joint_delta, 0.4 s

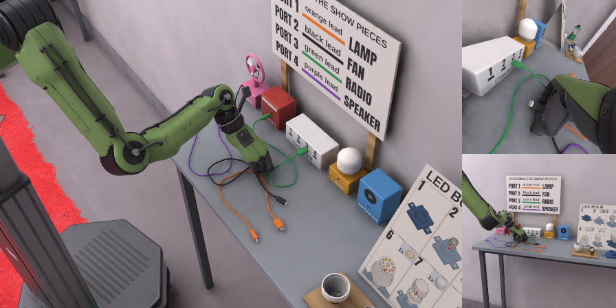R joints -4 37 91 -88 110, 386 -496 -4, 18 -2 -98, -25 -97 -3, 12, tips 17 28 106, 17 66 107, 6 43 74, -10 40 66. Torso joints 818. Base. Camera -346 -1154 1127, 47 49 -74, 66 -75 -8

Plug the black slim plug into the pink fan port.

R500502511486498494t500504500i500494500m500500500r500500500
